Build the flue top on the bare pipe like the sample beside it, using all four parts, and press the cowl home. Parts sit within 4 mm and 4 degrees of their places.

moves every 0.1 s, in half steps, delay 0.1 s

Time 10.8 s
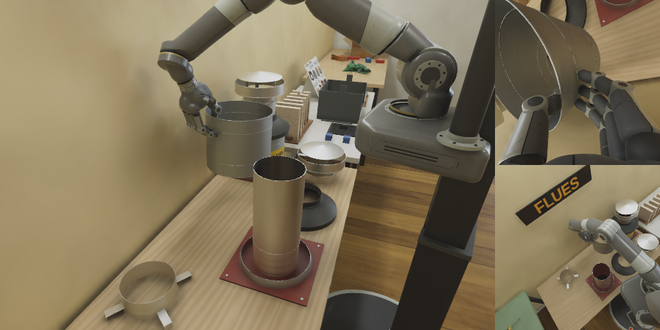C528 R466603522531591529433542439000t500488675i530509677m500511678r470506676e529493481

R514394465504528493500t500531482m500479490r500485493
R515398460504530493500
R517400457504530493500
R520402451504532493500
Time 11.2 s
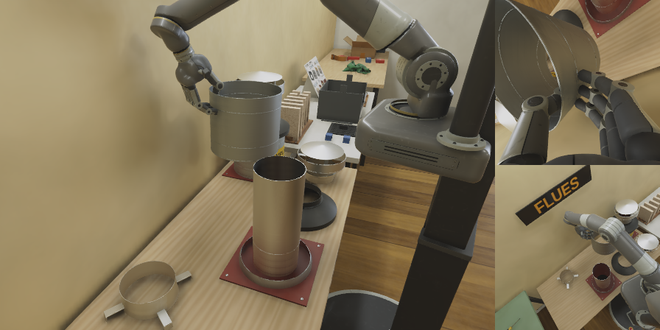C528 R469580515536591521422542454000t500488675i530509677m500511678r470506676e534484477

R522404448504534493500
R523410441504534493500
R525416435502534491500
R533428426502534491500
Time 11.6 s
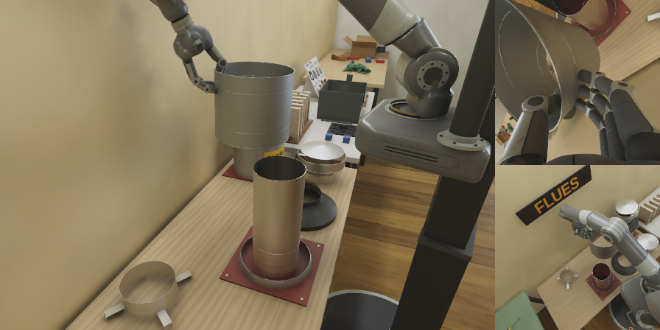C528 R473560503540591512413542474000t500488675i530509677m500511678r470506676e540477472

R536440418502534491500
R540458411501536493500
R541476409499536492500
R542502415499536492500
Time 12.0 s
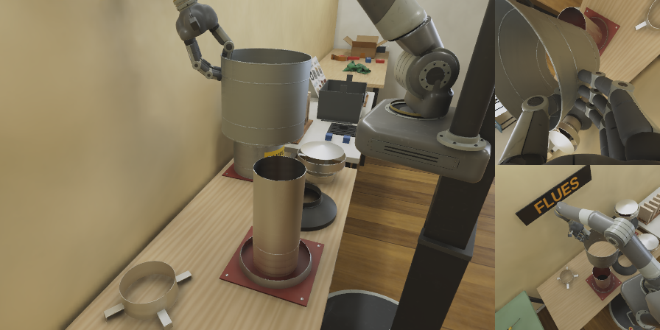C528 R479548488542591503409542494000t500488675i530509677m500511678r470506676e547469467

R537526427499534492500
R527554445499526492500
R516576464498516493500
R507594482498508493500
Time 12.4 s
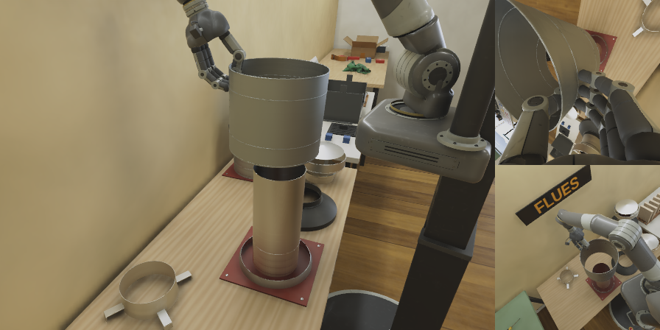C528 R488553470542590491412543519000t500488675i530510677m500511678r470506676e553464462

R502602494
R503606500
R503604500
R502602501
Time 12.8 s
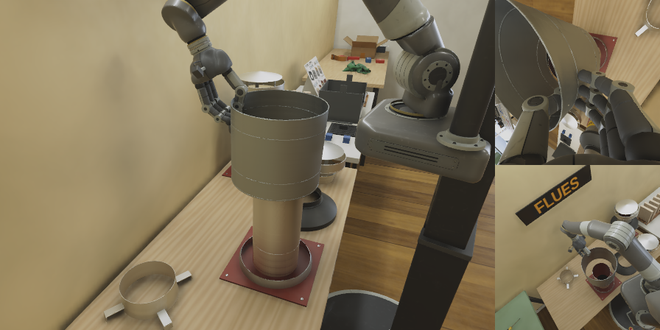C528 R489576467542590489413544522000t500488675i530510677m500511678r470506676e547469462

R500602500
R502604501
R502604501
R502604501
